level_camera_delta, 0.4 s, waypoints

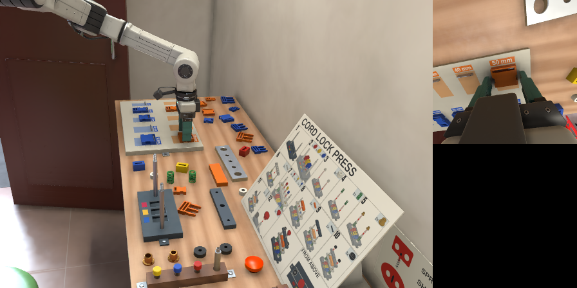R -69 640 1265, 0 100 0, 23 0 -97, 63. Base. Camera 681, 3 47 88, 100 -6 0

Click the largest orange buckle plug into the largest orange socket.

R552475517500514497500 B500500500
